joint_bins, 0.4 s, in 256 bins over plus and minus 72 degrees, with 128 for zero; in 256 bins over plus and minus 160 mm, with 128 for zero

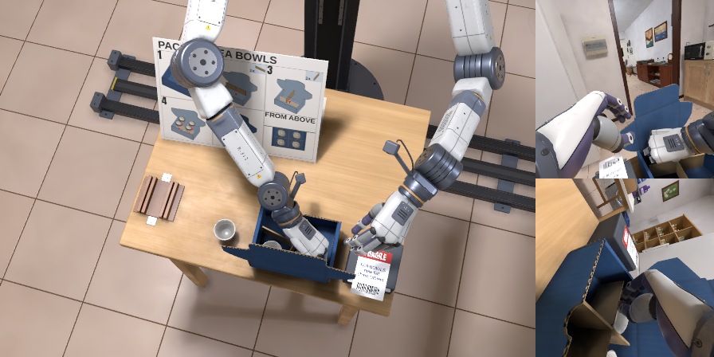R joints 74 9 -118 52 33 -6 28, 718 8 55, 52 -6 -85, 35 93 15, 0, tips 15 42 124, 23 53 125, 6 53 125, -10 43 56, -22 42 51. L joints 36 23 -24 87 56 -45 10, 688 98 254, 24 -59 -77, -89 18 -42, 23, tips 15 -28 124, 24 -66 126, 7 -66 125, -10 -40 66, -21 -39 59. Torso joints 794. Base. Camera 1000 18 1478, -32 -9 -94, -12 99 -5

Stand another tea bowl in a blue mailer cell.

126 127 128 125 128 129 128 1 128 128 128 128 128 128 128 128 128 128 128 128 128 128 128 128 128 128 128 128 128 128 61 128 128 128 128 128 128 128 128 128 128 128 128 128 128 128 128 128 128 128
